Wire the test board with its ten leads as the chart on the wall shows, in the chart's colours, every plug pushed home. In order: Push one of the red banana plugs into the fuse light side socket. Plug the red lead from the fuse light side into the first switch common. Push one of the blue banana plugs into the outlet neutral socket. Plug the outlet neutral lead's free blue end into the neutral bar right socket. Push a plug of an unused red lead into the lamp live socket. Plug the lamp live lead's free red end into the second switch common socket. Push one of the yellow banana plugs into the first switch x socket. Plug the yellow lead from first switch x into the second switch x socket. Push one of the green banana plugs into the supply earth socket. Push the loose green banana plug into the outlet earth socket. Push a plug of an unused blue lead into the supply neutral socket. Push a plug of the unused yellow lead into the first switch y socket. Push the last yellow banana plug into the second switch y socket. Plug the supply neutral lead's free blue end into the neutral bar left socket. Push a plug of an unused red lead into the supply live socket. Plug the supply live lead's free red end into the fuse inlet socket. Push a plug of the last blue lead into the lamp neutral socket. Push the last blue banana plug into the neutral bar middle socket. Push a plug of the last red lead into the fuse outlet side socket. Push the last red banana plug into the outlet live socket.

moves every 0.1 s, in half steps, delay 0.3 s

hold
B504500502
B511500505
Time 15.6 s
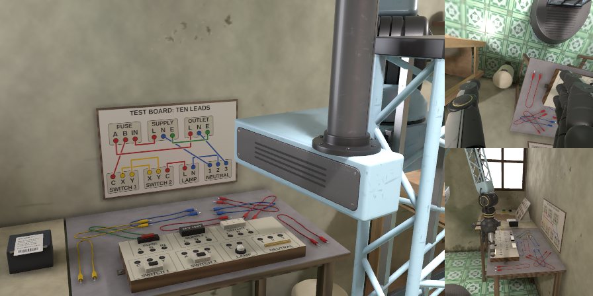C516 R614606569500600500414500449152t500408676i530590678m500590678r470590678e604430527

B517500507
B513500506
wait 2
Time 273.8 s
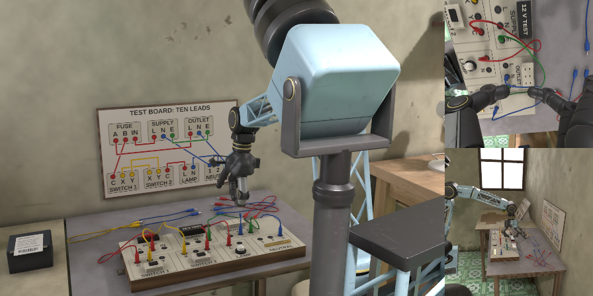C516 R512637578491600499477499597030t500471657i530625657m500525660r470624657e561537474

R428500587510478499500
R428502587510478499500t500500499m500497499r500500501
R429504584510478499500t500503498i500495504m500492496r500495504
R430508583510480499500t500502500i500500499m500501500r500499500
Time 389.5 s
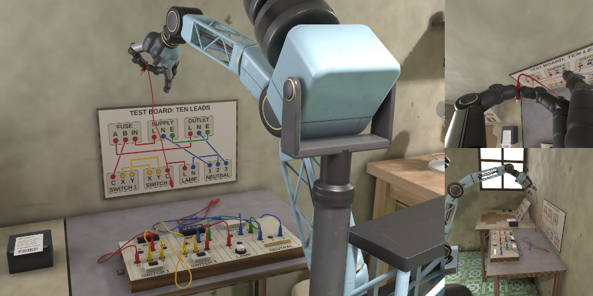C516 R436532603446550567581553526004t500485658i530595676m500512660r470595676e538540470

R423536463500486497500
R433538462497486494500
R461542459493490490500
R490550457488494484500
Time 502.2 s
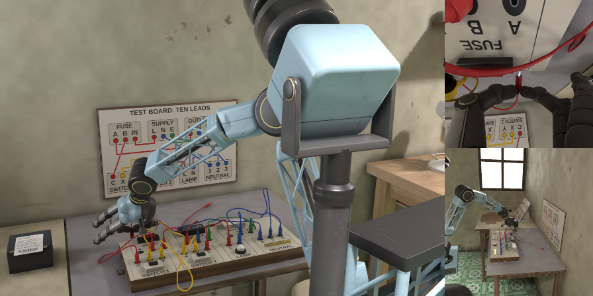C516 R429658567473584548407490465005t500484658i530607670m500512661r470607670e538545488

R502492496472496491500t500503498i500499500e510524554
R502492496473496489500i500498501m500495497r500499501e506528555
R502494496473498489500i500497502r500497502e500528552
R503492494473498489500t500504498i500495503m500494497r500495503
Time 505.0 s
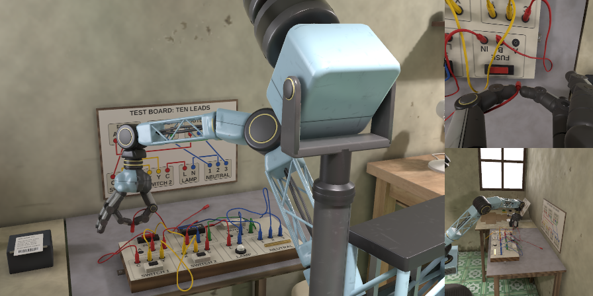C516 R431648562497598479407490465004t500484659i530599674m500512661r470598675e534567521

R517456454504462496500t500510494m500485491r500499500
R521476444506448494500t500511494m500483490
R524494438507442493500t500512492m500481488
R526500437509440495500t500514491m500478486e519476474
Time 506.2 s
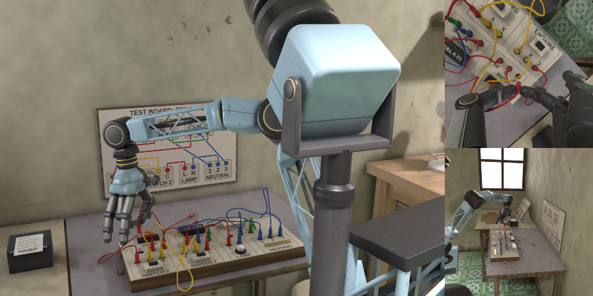C516 R440640539513599493450500413004t500485659i530595676m500512661r470595676e540555508

R500520500t500508495m500487493
Ri500501500
Rr500501500
Ri500502500r500501499
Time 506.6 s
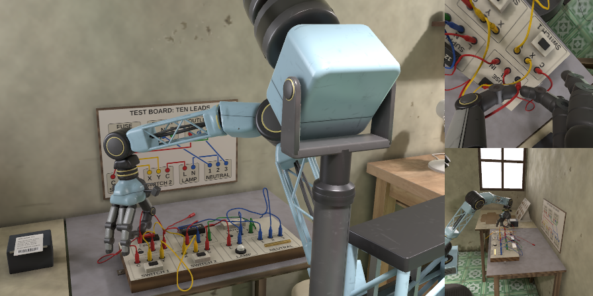C516 R440648539513599493451500413004t500485659i530592677m500512661r470593677e539557510

hold
R500502497
R499506493500500503500
R497510491500500506500
R499512493500500506500
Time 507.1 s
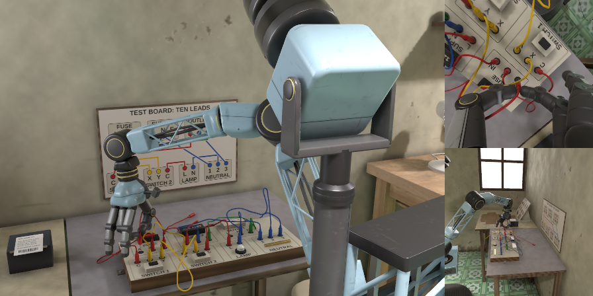C516 R440648539513599492451500413004t500485659i530595677m500512661r470593677e539557510

R499514496
R500514497
R500512497
Rm500486492r500501500
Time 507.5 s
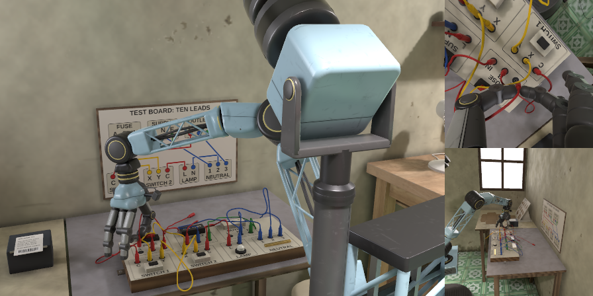C516 R440650538511599493451499413004t500485659i530595677m500512661r470594676e540556510

R500506500t500510494m500484490
Rt500511494m500482489
Rt500513492m500479487
Rt500515491m500477485
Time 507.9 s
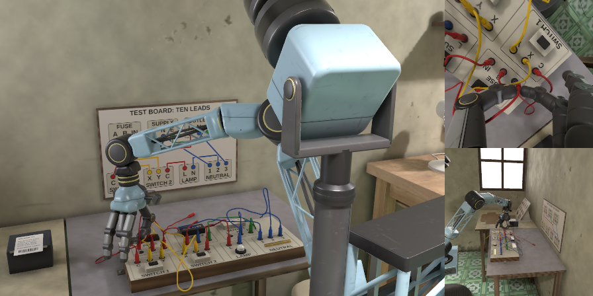C516 R440652537510599493451499413004t500485658i530595677m500512661r470594676e540556510

R504504502t500516490m500475483
R508502503
R513500505
R517500506
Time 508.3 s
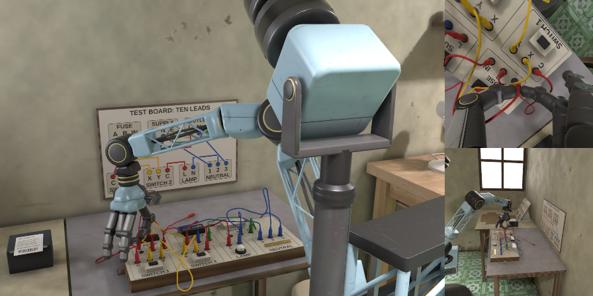C516 R440652538510599493451499413004t500485659i530595677m500512661r470595676e540556510

R518500508
R521500508
R514496506
R506490503
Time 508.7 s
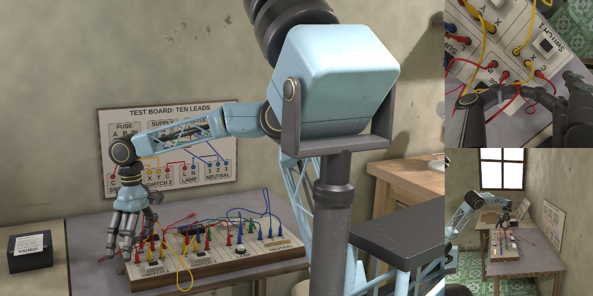C516 R442652538510599492451498413004t500485659i530595677m500512661r470595676e542556510

R493490498
R486494500
R483498500t500512492i500498500m500480488r500498501
R483500502t500509495i500497501m500486492r500496502
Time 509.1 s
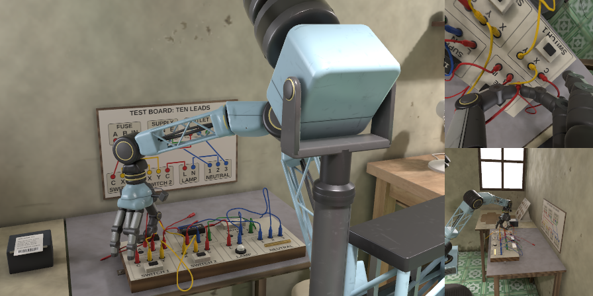C516 R444650539510599492451498413004t500485659i530595677m500512661r470595676e544555509

R490498501501500501500t500508495i500498500r500498501
Ri500501500
R499498499r500502499
hold
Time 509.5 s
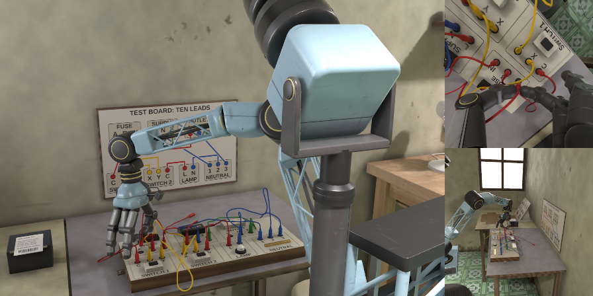C516 R441650540510599493451498413004t500485659i530592677m500512661r470592677e541556510

hold
hold
R500502500499500493500
R500506500499500487500
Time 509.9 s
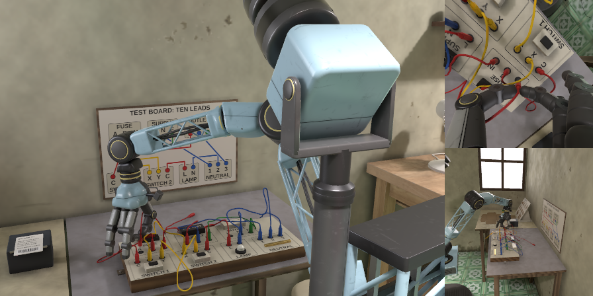C516 R440650539510599493451499413004t500485659i530594677m500512661r470594677e541556510

R497510500499500487500t500509495i500501499
R500510500
R500508500
R501510501
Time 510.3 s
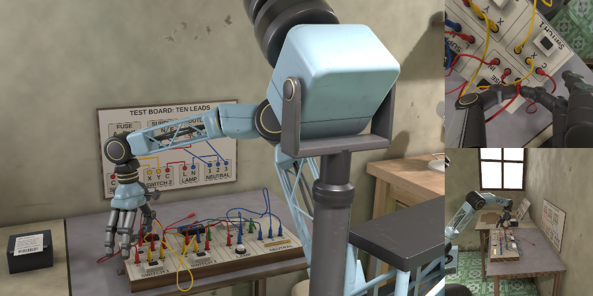C516 R440651540515599492451501413004t500485659i530594677m500512661r470594677e539557511

R500510500
R501508501
R500506500t500510494m500484491
Rt500511493m500482489
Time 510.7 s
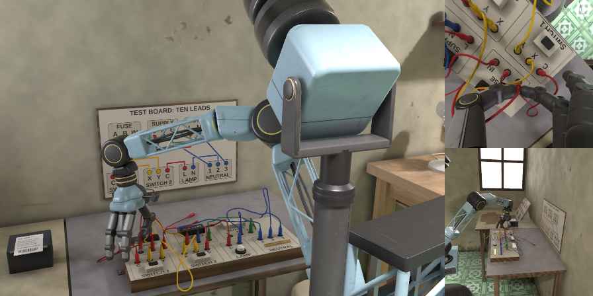C516 R440652540516598492451501413004t500485659i530595676m500512661r470594677e537559512

Rt500513492m500480487
Rt500514491m500478485
Rt500515490m500476484
Rt500516490m500475483
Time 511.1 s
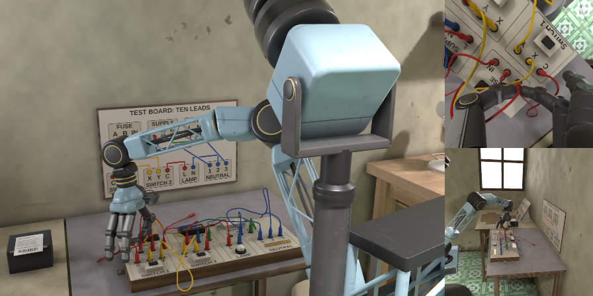C516 R440653539516598492451501413004t500485659i530595676m500512661r470594677e537559512

R500508500
R500512500
R500516500
R500516500e503508511
R501516499e503508511
R501520501e501506510
R500520500
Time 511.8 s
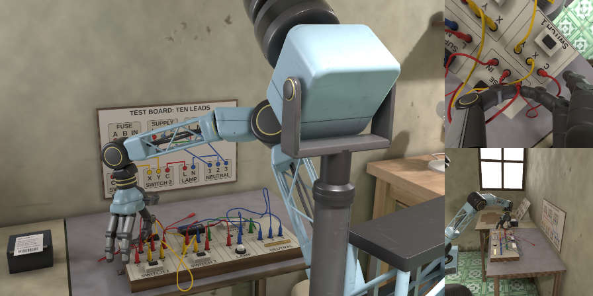C516 R440654540516598492451501413004t500485659i530595676m500512661r470594677e536559512

R500520500
hold
hold
R503504500
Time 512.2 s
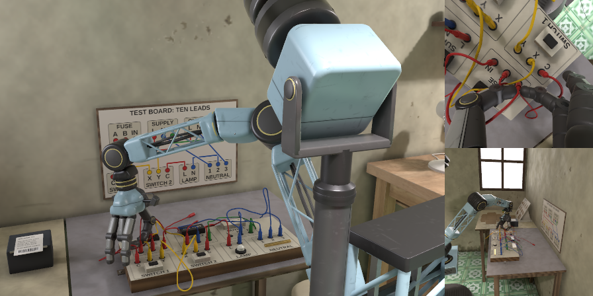C516 R440656540516598492451501413004t500485659i530595676m500512661r470594677e536560514

R503500500m500475484r500501500
R503498500t500511492i500508496m500482488r500509496
Rt500501496i500517491m500497495r500517491
Rt500493499i500522487m500507499r500522486
Rt500492499i500517489m500509499r500521485
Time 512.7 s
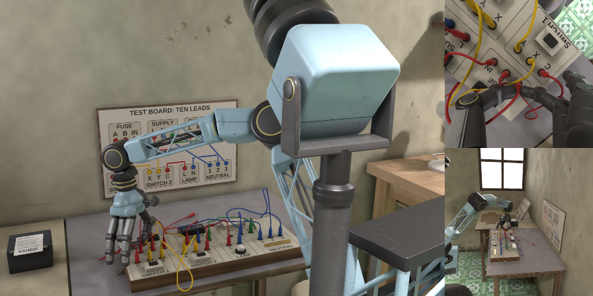C516 R440656540516598492451501413004t500485659i530595676m500512661r470594676e537560513

Rt500492501i500514489m500510501r500515489
Rt500494501m500504501
Rt500495500
hold
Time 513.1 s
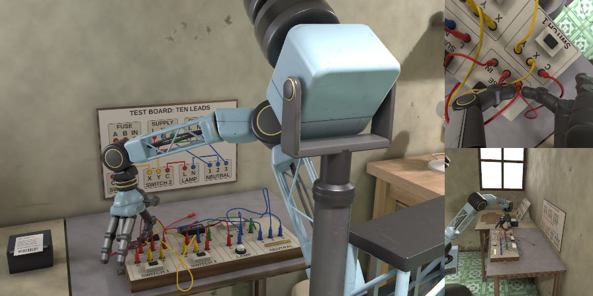C516 R441655540516598492451501413013t500481657i530616664m500517659r470617663e537560513

Rt500498501
hold
Rt500500501
Rt500501501
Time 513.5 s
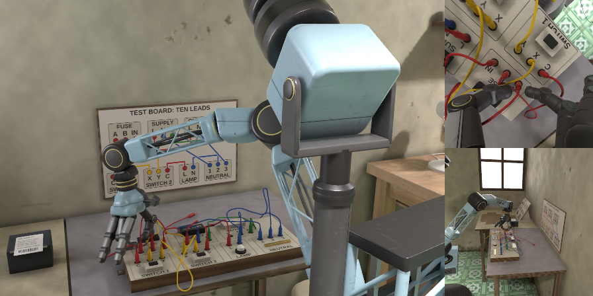C516 R441655540516598492451501413023t500475657i530624657m500521660r470623658e537560513

hold
R501498499t500497500m500504499
R503492497t500492500m500508500
R506486497t500487500m500510500
R507480496t500484500m500511501
R510476493t500482506m500511506
R514472492t500484509m500510508
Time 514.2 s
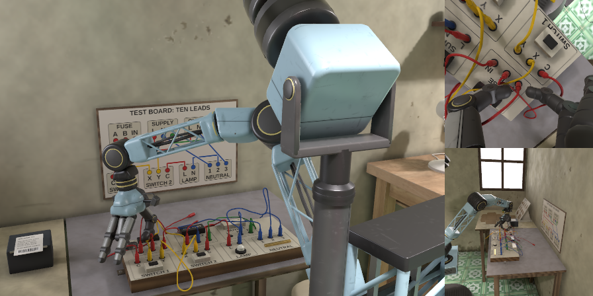C516 R441655539516598492451501413028t500473658i530624657m500524660r470623658e537559513

R517468492t500488509m500506507
R517468492t500494505
R516464493t500511496m500495493
R516458496500502500500t500520490m500491491
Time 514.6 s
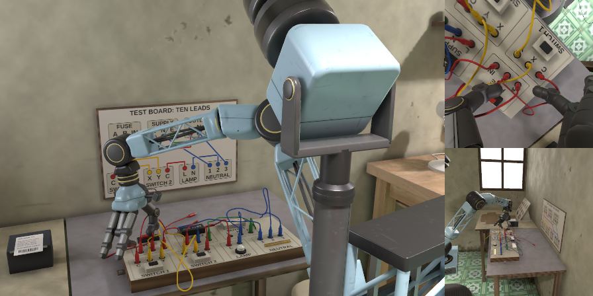C516 R443650538516598492451501413061t500454663i530624657m500538666r470623658e539557510

R517456517499510501500t500521490m500489493
R520458544499524501500t500512493m500490498
R524470574500538503500t500504497m500490500
R527484593501550504500m500495500
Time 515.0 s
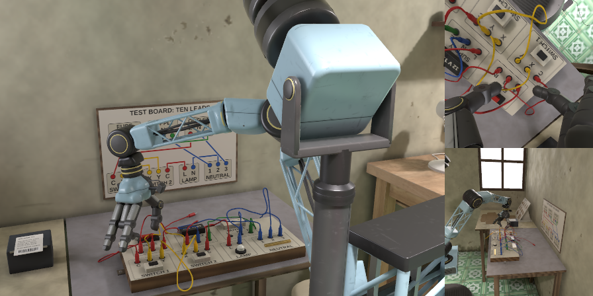C516 R446643537516598492450501413054t500458665i530624657m500535662r470623658e543553506

R531494603503560506500t500501501m500495500
R534500608503568506500t500504501
R531500605504570507500t500506501
R531500605507570507500t500505500e516510520
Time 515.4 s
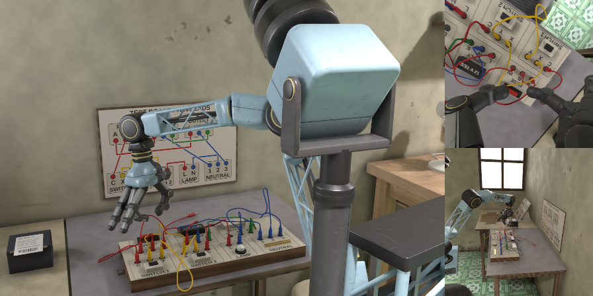C516 R450637549511599489432500427031t500470656i530624657m500524661r470623658e546553507

R533500607508570506500t500504500
R533500607507570504500t500503498i500498502m500492496r500499500
R531500605507570504500t500500499i500501500m500500499r500501499
R531500605508572503500t500501500m500499500
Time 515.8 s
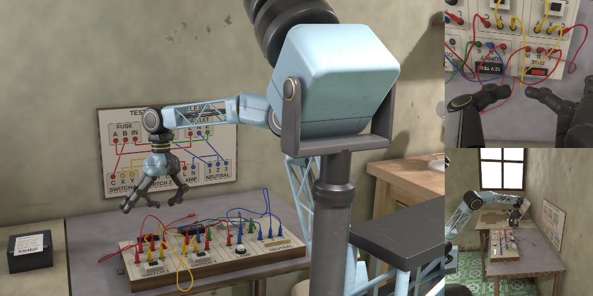C516 R456637570502599488406498467023t500474658i530624657m500521660r470623658e549555511

R533504604510570502500m500504502r500503497
R530512601510566502500m500502501r500504496
R529526597508556500500r500504496
R526542591507546499500
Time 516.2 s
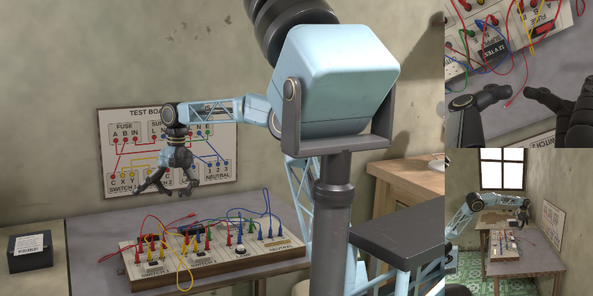C516 R463636591495600494401496516019t500476657i530625657m500519659r470621660e549558515

R522560581507536499500
R520568567506528500500
R514570547504518499500
R508572526503510500500e501522524
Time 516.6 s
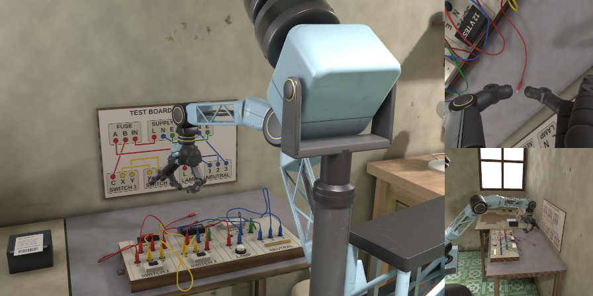C516 R469641611494600501416494554020t500477658i530623658m500520660r470621661e546563521

R501566510e504514516
R501554501e504508510
R499536499e500504506
hold
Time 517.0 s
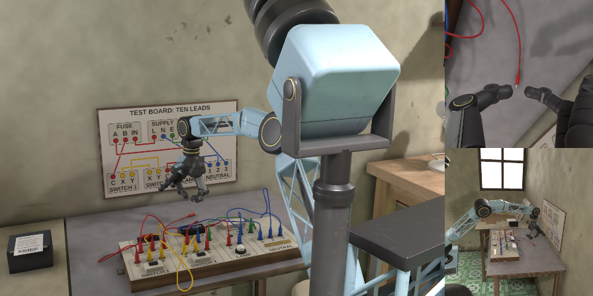C516 R472655622495600504425493566020t500477658i530623658m500520660r470621661e545570528

hold
R500500500
hold
R500502500
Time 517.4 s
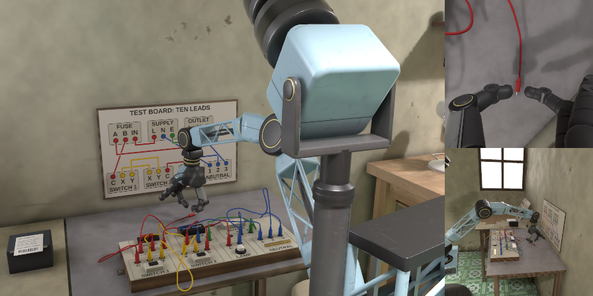C516 R472663622494600505425493566020t500477658i530623658m500520660r470621661e545571529

R499514501500508500500
R497528503499516499500
R497538503499516499500
R499536501500510500500
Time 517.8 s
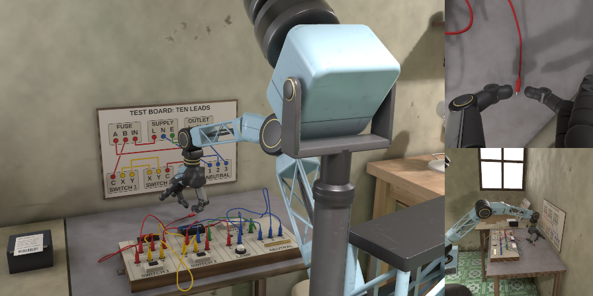C516 R472663622494600505425492566020t500477658i530623658m500520660r470621661e545571529

R500526500
R500516500
R500506500
hold
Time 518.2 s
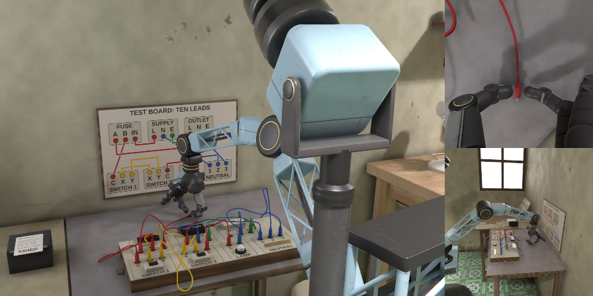C516 R472669623495600505431493572020t500477658i530623658m500520660r470621661e544573531

Rt500500501
hold
Rt500500502
hold
R500500503
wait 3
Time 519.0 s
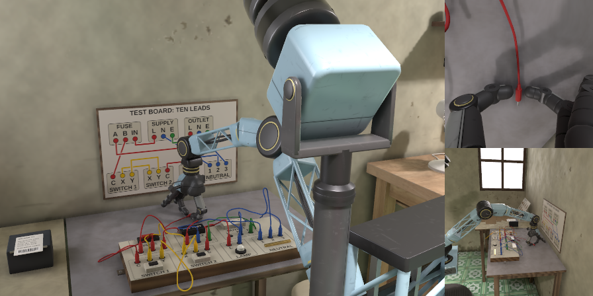C516 R472671623495600505432493573019t500478657i530623658m500520660r470621661e543573531

Rt500503500m500497500r500504496
Rt500505500m500495500
Rm500495500
R500502500t500504500m500495500
Rt500503500m500495500
Rt500503500m500495500
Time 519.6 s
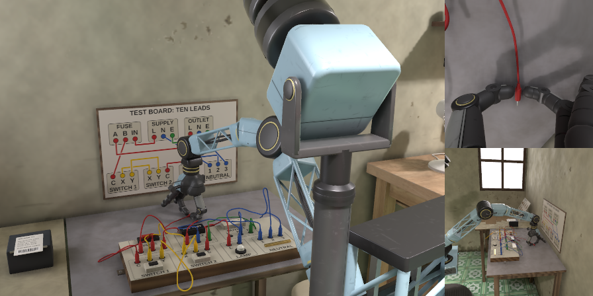C516 R472671623495600505432493573013t500481658i530623658m500517660r470620661e543573531

Rt500499500m500499500
Rt500500499i500499500m500497498r500503497
Rt500501499i500495504m500496497r500498501
Rt500503499i500493505m500495497r500496503
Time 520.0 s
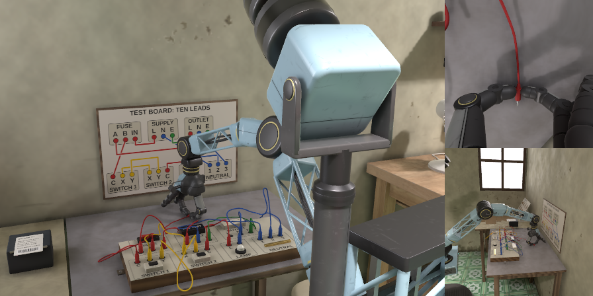C516 R472671623495600505432493573007t500483658i530623658m500513661r470620661e544573531

Ri500495504r500496503
Ri500498502r500498501
hold
Ri500499500r500501499
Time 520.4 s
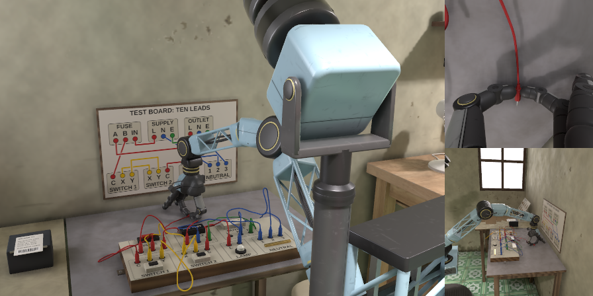C516 R472671623495600505432493573006t500483657i530612668m500512659r470612667e544573531

hold
Rt500503499i500498501m500494498
R500500500t500506497i500495503m500490495r500504497
R500498500t500508496i500493504m500487493r500503498
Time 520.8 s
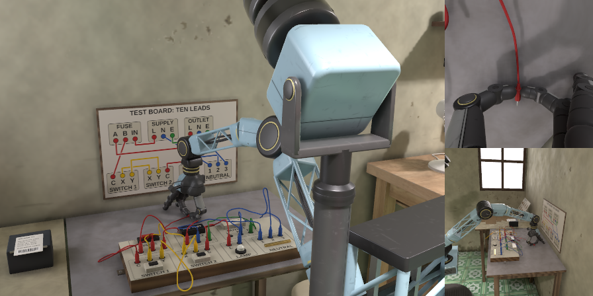C516 R472671623495600505432493573006t500483657i530610668m500512659r470608670e544573531

R500492500t500507496i500493504m500489494r500502499
R500486500t500505498m500493497r500503498
R500476500t500504498i500499500m500494497r500504497
R500468500i500502499r500504497
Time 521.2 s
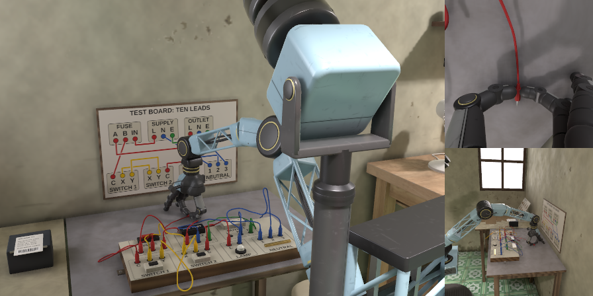C516 R472671623495600505432493573004t500484657i530606671m500511659r470608670e544573531

R500464500i500503498m500493496
R500470500t500506498m500491496r500500499
R500482500
R500492500t500507497i500499501m500490495r500496502
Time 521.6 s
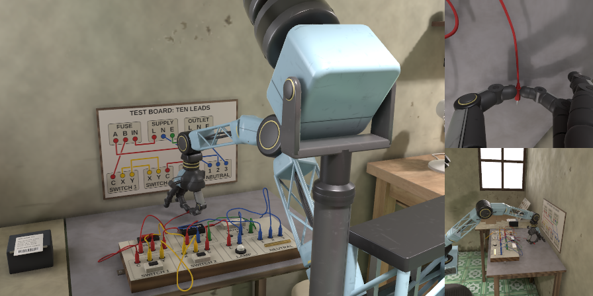C516 R472665623495600505432493573004t500484657i530604672m500511660r470612667e544572530

Rt500507496i500497502m500488494r500492505
hold
Rt500508495i500496502m500486492r500492505
R500488500t500509495i500496502r500494503
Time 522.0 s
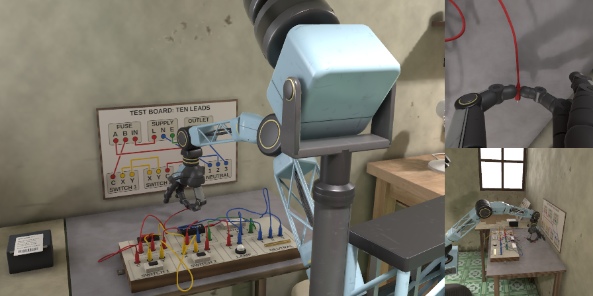C516 R472662623495600505432493573004t500484658i530605671m500512660r470610668e544571529

R500468500i500495502m500485491r500495502
R499442496i500495502r500496502
R496426493r500496502
R485422481497502503500
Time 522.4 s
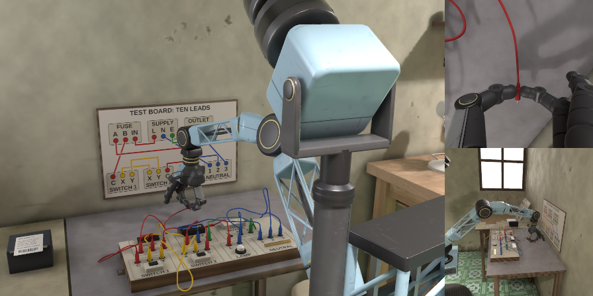C516 R472661623495600505432493573004t500484658i530600674m500511661r470600674e544571529

R473432465494504506500
R462442448491506508500i500498501
R455452438491506511500e506478478
R451466434490508512500e509478478
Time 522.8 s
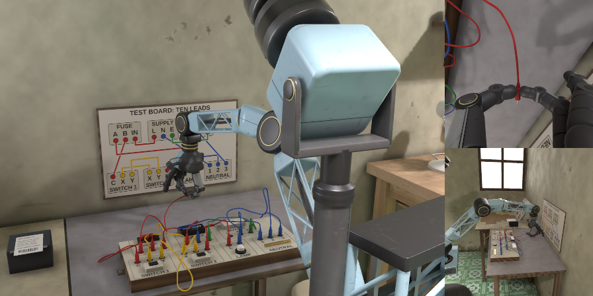C516 R470647620494600504432493573004t500484658i530596675m500511661r470596676e543568526

R449482429488510514500e510478479
R444492426485510517500
R445498425487510518500
R445498425485510519500
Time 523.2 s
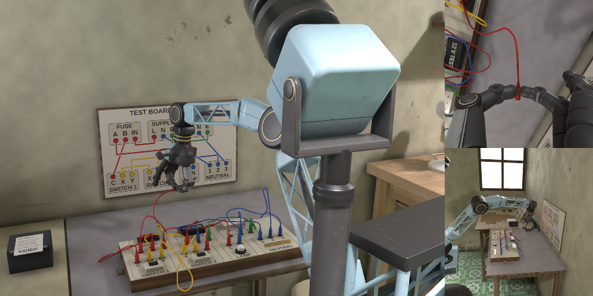C516 R459638606485599498437492578004t500484658i530595676m500511661r470596676e544562520

R444498424487512521500
R444500426487512521500
R445500425488510520500
R445498425490510521500
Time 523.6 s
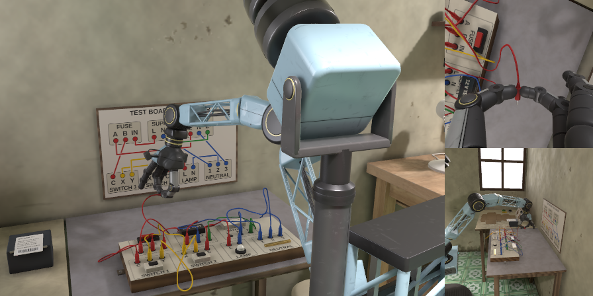C516 R449638593474596492443492582004t500484658i530595676m500511661r470596676e546559516

R444500424490510521500
R447498424490510521500
R444500424490510521500
R445500425490510521500
